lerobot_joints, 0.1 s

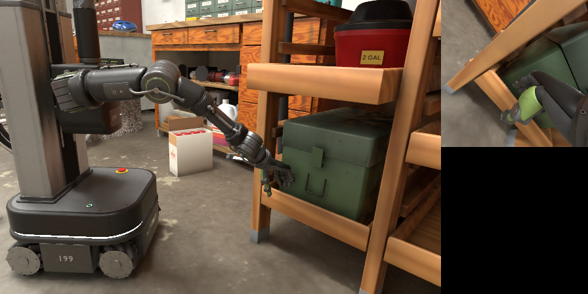R joints 105 7 18 60 42 -13 -98, 658 -46 94, 23 -6 -97, 68 72 12, 61, tips 16 12 113, 25 89 113, 6 89 114, -11 90 111, -28 88 95. Torso joints 227. Camera 493 -953 511, -3 95 -30, 100 3 2
{"j1.pos": 104.6, "j2.pos": 7.4, "j3.pos": 18.4, "j4.pos": 60.0, "j5.pos": 42.5, "j6.pos": -12.8, "j7.pos": -97.7, "grip.pos": 74, "thumb_x.pos": 16.4, "thumb_y.pos": 11.6, "thumb_z.pos": 113.5, "index_x.pos": 25.1, "index_y.pos": 89.2, "index_z.pos": 112.7, "middle_x.pos": 6.5, "middle_y.pos": 89.3, "middle_z.pos": 114.4, "ring_x.pos": -11.4, "ring_y.pos": 89.7, "ring_z.pos": 111.3, "little_x.pos": -28.5, "little_y.pos": 88.3, "little_z.pos": 95.4, "t1.pos": 227.4}

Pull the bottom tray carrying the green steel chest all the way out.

{"j1.pos": 103.3, "j2.pos": 6.4, "j3.pos": 17.9, "j4.pos": 58.0, "j5.pos": 42.5, "j6.pos": -13.4, "j7.pos": -96.9, "grip.pos": 74, "thumb_x.pos": 16.7, "thumb_y.pos": 11.5, "thumb_z.pos": 113.4, "index_x.pos": 25.0, "index_y.pos": 89.1, "index_z.pos": 112.9, "middle_x.pos": 6.5, "middle_y.pos": 89.0, "middle_z.pos": 114.4, "ring_x.pos": -11.4, "ring_y.pos": 89.6, "ring_z.pos": 111.3, "little_x.pos": -28.4, "little_y.pos": 88.2, "little_z.pos": 95.1, "t1.pos": 227.3}
